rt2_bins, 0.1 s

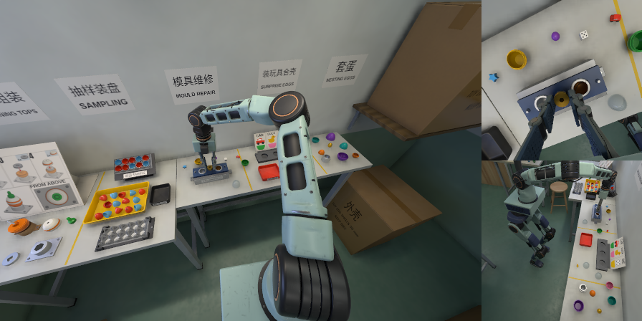R 572 196 881, 0 0 -100, -6 -100 0, 28. Base. Head -9 46. Camera 0 123 1495, 69 -10 -72, -15 -99 0

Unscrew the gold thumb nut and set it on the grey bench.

0 128 128 128 128 128 127 184 128 128 128 128 128
